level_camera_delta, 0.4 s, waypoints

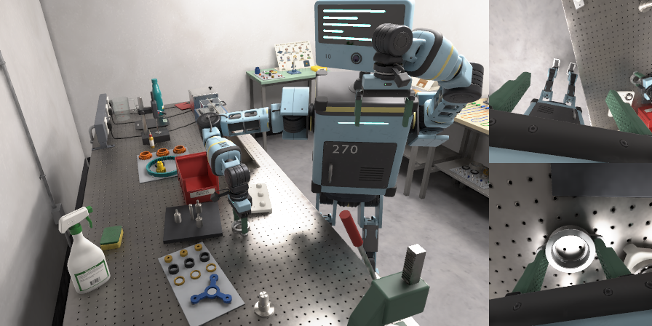R -56 802 1064, 0 100 2, -38 -2 92, 67. L 345 356 892, 0 100 0, -98 0 18, 110. Base. Camera 833, -2 46 89, 100 5 0

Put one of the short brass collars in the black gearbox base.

R480420500500500500490 L500500500500500500500 B500500500
